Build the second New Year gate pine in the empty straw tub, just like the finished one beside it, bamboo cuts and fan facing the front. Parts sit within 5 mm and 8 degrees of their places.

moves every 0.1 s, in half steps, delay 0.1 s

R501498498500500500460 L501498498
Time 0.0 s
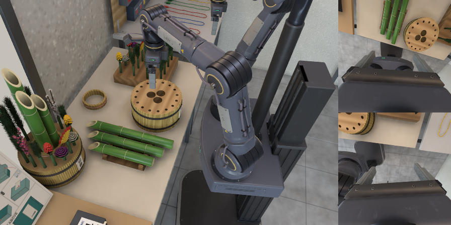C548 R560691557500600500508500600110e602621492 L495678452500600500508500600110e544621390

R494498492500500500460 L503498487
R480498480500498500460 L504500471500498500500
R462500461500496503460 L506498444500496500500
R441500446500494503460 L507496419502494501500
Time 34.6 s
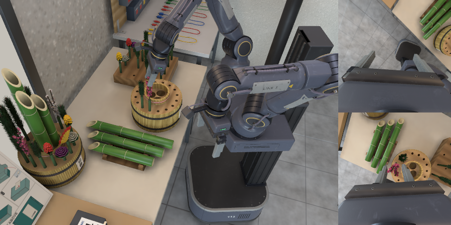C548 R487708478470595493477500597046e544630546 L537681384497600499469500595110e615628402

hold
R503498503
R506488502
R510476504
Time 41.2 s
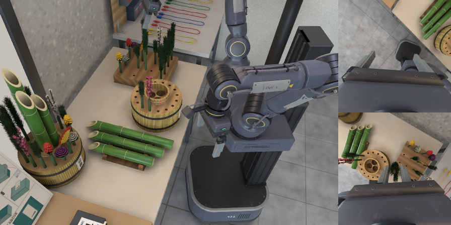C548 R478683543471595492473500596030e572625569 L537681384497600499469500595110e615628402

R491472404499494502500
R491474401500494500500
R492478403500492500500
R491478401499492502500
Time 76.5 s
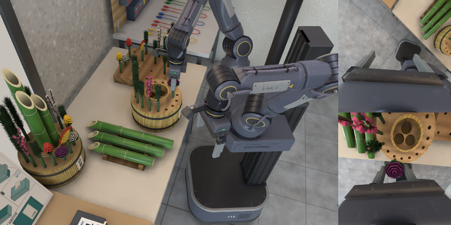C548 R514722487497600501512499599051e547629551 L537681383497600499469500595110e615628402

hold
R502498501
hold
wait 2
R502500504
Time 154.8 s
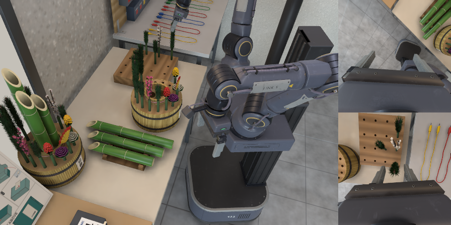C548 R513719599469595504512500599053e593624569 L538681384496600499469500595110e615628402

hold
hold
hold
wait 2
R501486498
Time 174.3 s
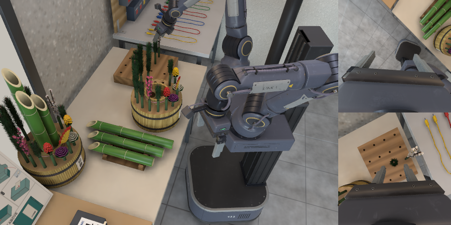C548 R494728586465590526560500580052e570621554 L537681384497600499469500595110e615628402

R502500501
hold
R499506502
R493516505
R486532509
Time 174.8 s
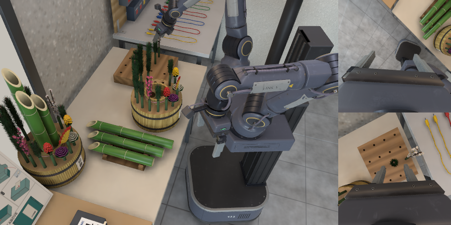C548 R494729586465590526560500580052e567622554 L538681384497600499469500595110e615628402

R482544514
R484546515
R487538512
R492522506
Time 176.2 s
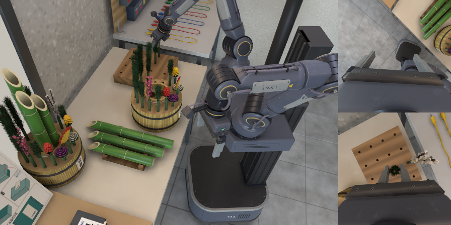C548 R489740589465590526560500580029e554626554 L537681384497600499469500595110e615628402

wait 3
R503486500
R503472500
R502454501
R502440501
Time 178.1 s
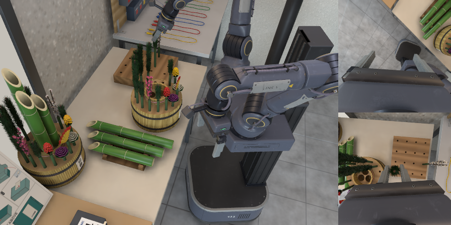C548 R490706551456590504508499600029e586622566 L538681384497600499469500595110e615628402

R505482406498464499500
R504482413500466500500
R504488437500474500500
R504492456499484502500
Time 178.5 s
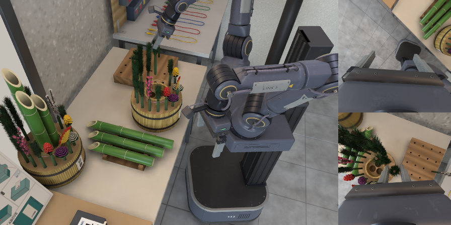C548 R491702532457590493482499598029e584622564 L537681384497600499469500595110e615628402

R504496480499492502500
R502498494
R502498501498500499500
hold
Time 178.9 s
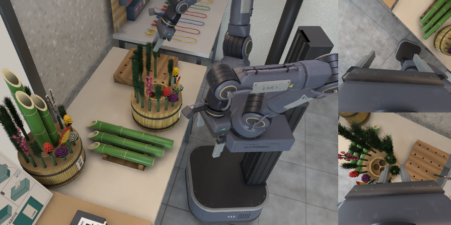C548 R491702528457590490477500597029e584621563 L538681384497600499469500595110e615628402

hold
R502514504
R502530504
R500540503
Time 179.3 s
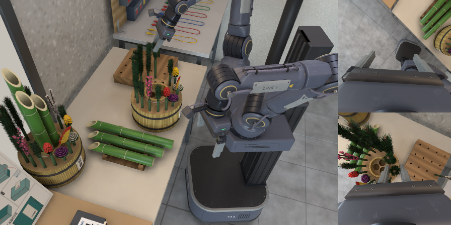C548 R491704528457590490477500597029e583621563 L538681384497600499469500595110e615628402

R502544501
R502550501
R502552501
R500544500
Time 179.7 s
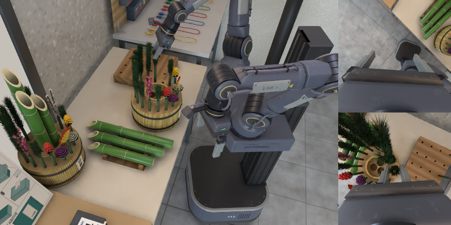C548 R491714528457590490478500597029e579621559 L538681384496600499469500595110e615628402

R503534500
R503518500
R502506501
hold
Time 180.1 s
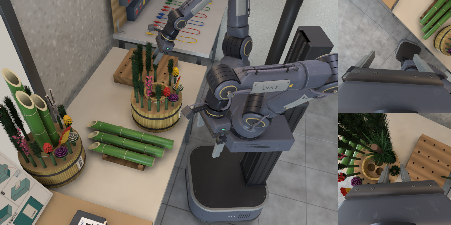C548 R491721528457590490477500597029e575620555 L537681384497600499469500595110e615628402

hold
R502498501500500500509
hold
hold
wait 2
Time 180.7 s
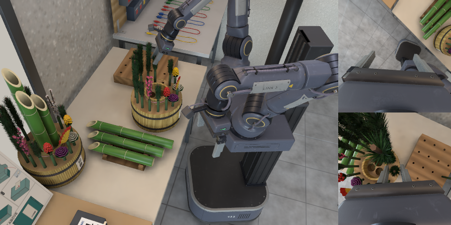C548 R491721528457590490477500597038e574620555 L537681384497600499469500595110e615628402

hold
R504498501
R507490501
R513478503
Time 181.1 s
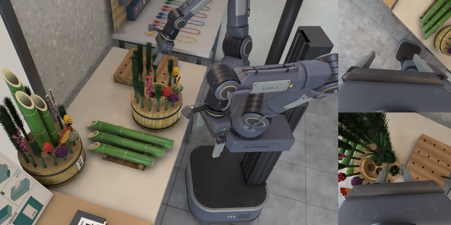C548 R491720528457590490477500597038e575620555 L537681384497600499469500595110e615628402

R519462506
R523452507
R527440508
R531438514500500500512
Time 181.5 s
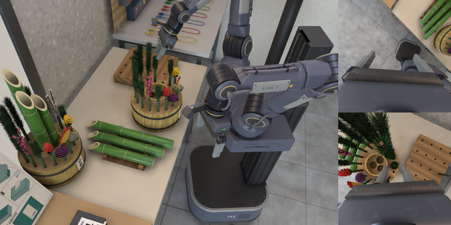C548 R495712529457590490477500597038e582621561 L537681384497600499469500595110e615628402

R520462544501504496500
R506488578501510493500
R499500595501514490500
R501502602502514489500
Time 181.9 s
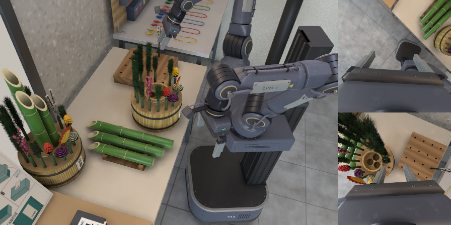C548 R498705541460591492482500598050e590624570 L538681384497600499469500595110e615628402

R499502601502514489500e505504507
R500504603501514490500e497500500
R499504601501512490500
R501504602502514489500
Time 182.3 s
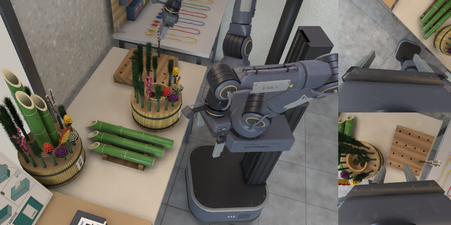C548 R498706563467594496492501600050e591625572 L538681384496600499469500595110e615628402

R499504601502514489500
R498504602501514490500
R500504603501514490500
R501506602501514490500
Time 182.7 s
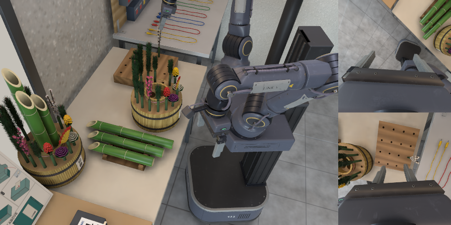C548 R498707585475597500503501600050e584622565 L538681384496600499469500595110e615628402

R500516591501512490500
R498526578502510491500
R499530550502508494500
R498526520
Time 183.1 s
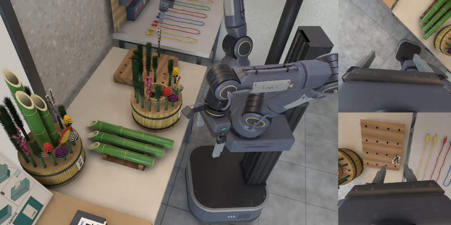C548 R498711603482598502511500599050e568623559 L537681384496600499469500595110e615628402

R500516506500502500500
hold
hold
hold
hold
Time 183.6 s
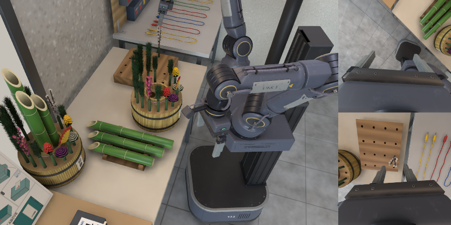C548 R497714604482598502512500599050e563624559 L537681384497600499469500595110e615628402

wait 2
R503498497
hold
R503498500
hold
R502500501
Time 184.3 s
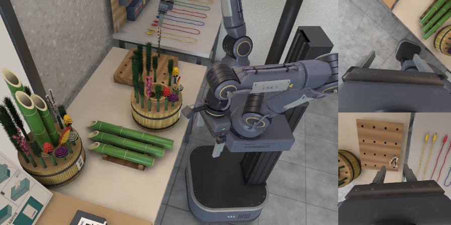C548 R497714604482598502512500599050e564624558 L537681384497600499469500595110e615628402

R500512500
R497528500
R494544500e463512494
R493550502
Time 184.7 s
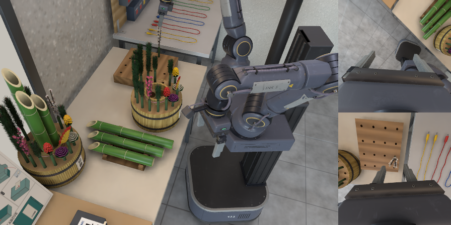C548 R497717604482598502512500599050e561625558 L538681384497600499469500595110e615628402

R493546502
R496534502500500500500
R499518502
hold
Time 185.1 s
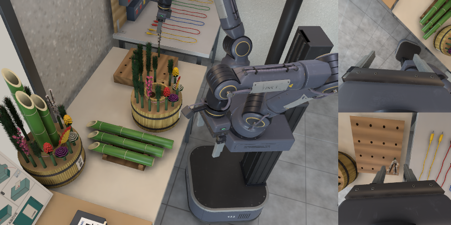C548 R495727605483598502512500599050e554627558 L537681384497600499469500595110e615628402

hold
R503498500500500500475
hold
hold
hold
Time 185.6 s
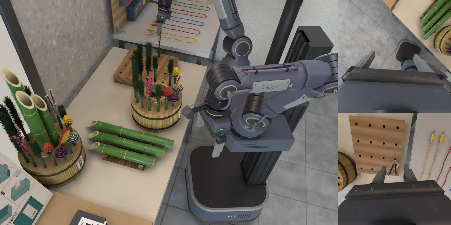C548 R495728604483598502512500599050e553628558 L537681384497600499469500595110e615628402

hold
hold
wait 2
R503486500
R503470500
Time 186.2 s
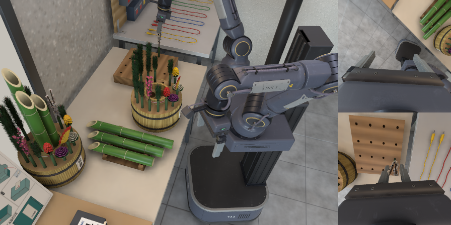C548 R495728605483598502512500599029e553628558 L537681384497600499469500595110e615628402

R503454500
R502440501
R502426501
R504418495
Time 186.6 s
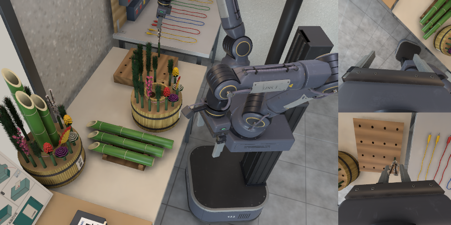C548 R495719605483598502512500599029e558625558 L537681384497600499469500595110e615628402

R504416474500494500500
R505424451500490500500
R508444424500488500500
R512462404500488500500
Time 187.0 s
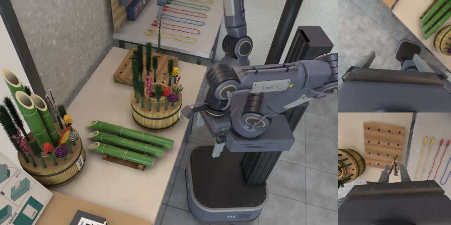C548 R495701599483598502509500600029e569622558 L537681384497600499469500595110e615628402

R513474394500486500500
R513478394498486499500
R510478394498486499500
R511476393500486500500
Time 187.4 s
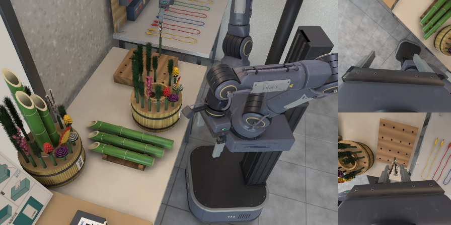C548 R498695578483598500499500600029e583622564 L538681384497600499469500595110e615628402

R512478396500488500500
R511476393499488502500
R512478396498486499500
R512476396498486499500
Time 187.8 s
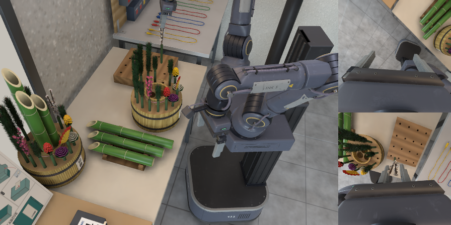C548 R500690555482598499490499599029e587623567 L538681384497600499469500595110e615628402

R511478403498488499500
R510480407499488502500
R508486430499492502500
R506490454500494500500
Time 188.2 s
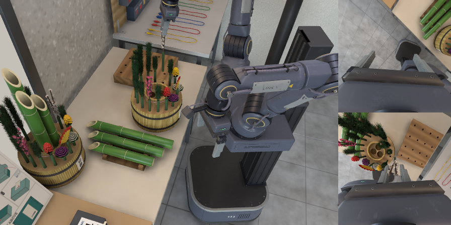C548 R502685533483598497480499598029e584621563 L537681384497600499469500595110e615628402

R503494481
R501498496
hold
hold
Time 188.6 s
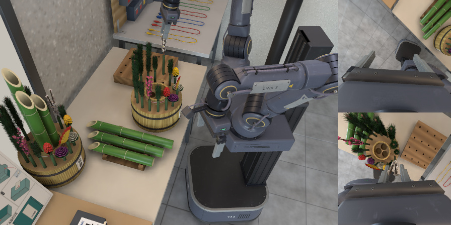C548 R502684527483599497478499597029e583621561 L537681384497600499469500595110e615628402

hold
hold
hold
R502500504
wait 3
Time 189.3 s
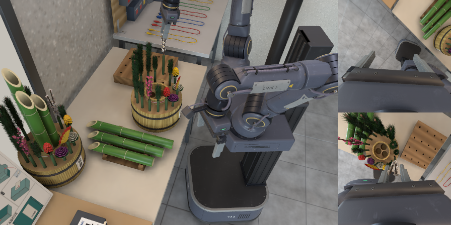C548 R502684527483598497478500597029e583621561 L538681384497600499469500595110e615628402

R503512500
R503528500
R503544500e499498489
R501550498
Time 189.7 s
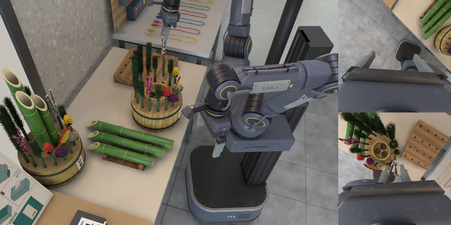C548 R502689527483598497478499597029e583621561 L538681384497600499469500595110e615628402

R501552498
R502548501
R502548504
R502546507
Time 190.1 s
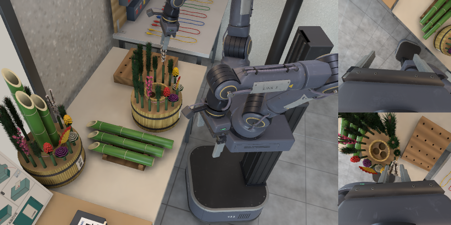C548 R502700527483599497478499597029e582620558 L537681384497600499469500595110e615628402

R502542507
R500532506500500500500
R500516506
R502504504
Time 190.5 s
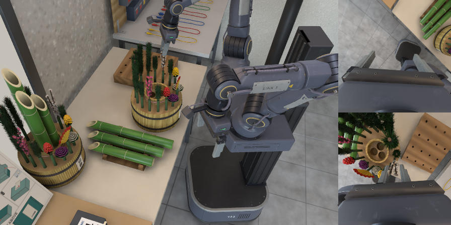C548 R502708528483598496478500597029e580620555 L537681384497600499469500595110e615628402

hold
R502500501
R502500501503500500510 L500498503500500500460
L489500509500502500460
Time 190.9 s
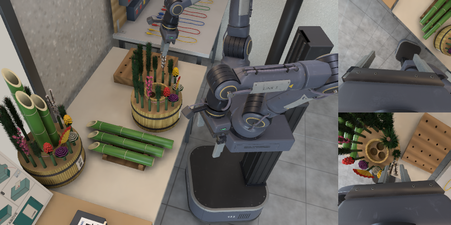C548 R502708528483598496478501597029e580620555 L538681384497600499469500595110e615628402

R500498503500500500518 L474500520500506500460
L451500537500512500500
R502498501 L432500550500516500500
R504488501 L421502556500518500500
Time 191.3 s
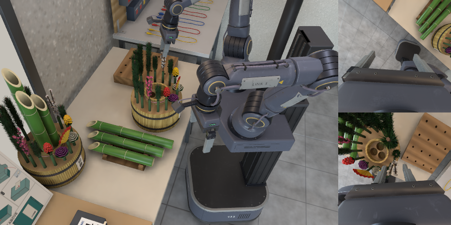C548 R502708528483598495478501597047e579620555 L530681389497600499475500597110e610626404

R506476502 L417502561499520502500
R509460502 L416502562500520503500
R511448502 L416502562502520501460
R513436503 L422510559500520500463
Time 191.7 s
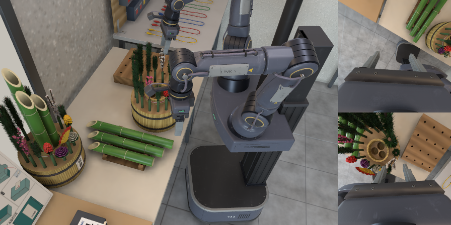C548 R503702528483598496478500597047e582620558 L511682402497600500489500599077e593622409

R513432503500498500540 L431522551500518500500
R505454504500486503540 L458528530500512503500
R495482506499472504540 L484528512500508503500
R489496506497466503540 L497518503
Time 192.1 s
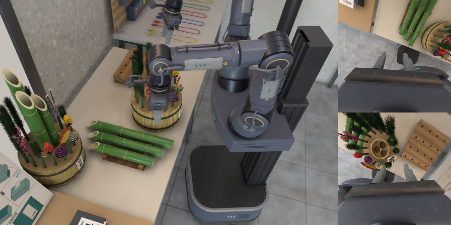C548 R504691529482598494471500596058e585622564 L498687411497600500501500600047e579622416

R488498508497464503540
R488498508497464503531
R488496508496464505500
R486496507496464505500
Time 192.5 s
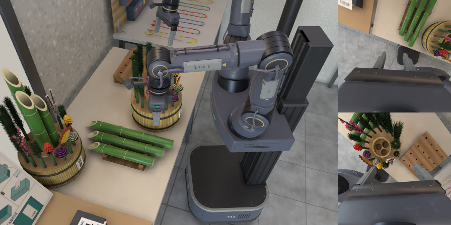C548 R501691531482598487446501584110e585622564 L498689411496600500502500600047e578622416

R488498508498464506500
R488496508498464506500 L503498500
R488494508496464505500
R492490506496464505500
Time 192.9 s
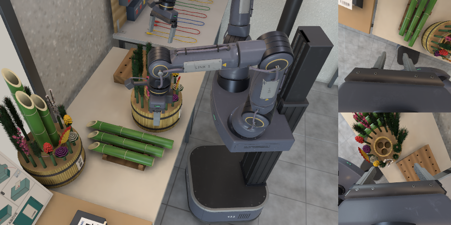C548 R498690532483596480425501567110e583621562 L498689411496600500502500600047e578622416

R493486505496464505500
R497478503497466503500
R499474502497470503500
R500476500497476503500
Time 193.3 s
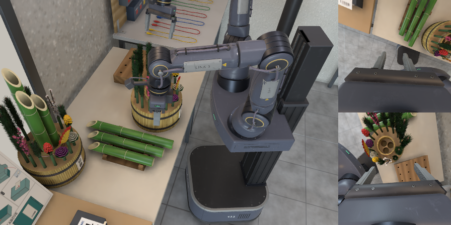C548 R496686533487596473411500545110e581621560 L498689411496600500502500600047e578622416

R503482500499484502500
R503490500
R503496500500498500500
hold
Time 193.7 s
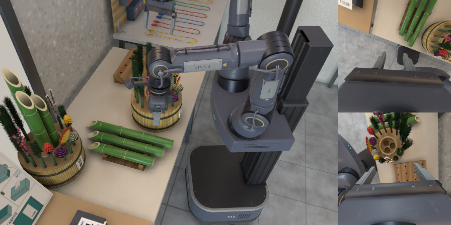C548 R496683533489595471407500536110e580621560 L498689411496600500502500600047e578622416

hold
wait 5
B500502497
B498506488
B496513475
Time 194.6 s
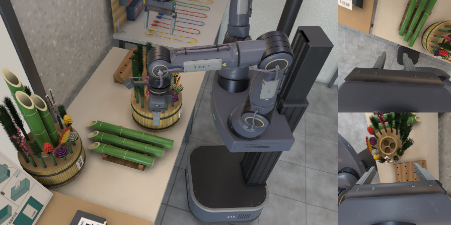C548 R496683534489595471407500536110e580621559 L498689412496600500502500600047e578622416

R504498495 B495520462
B494527450
B492532441
B491536433
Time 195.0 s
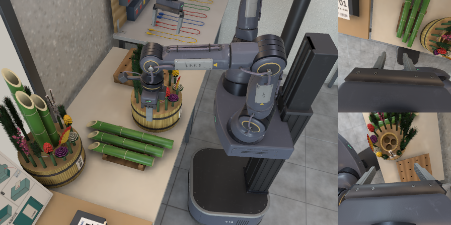C548 R505684537485595473412500548110e590621554 L492689416496600500515500599047e573622411

B492538428
B492540425
B491540426
B491539427
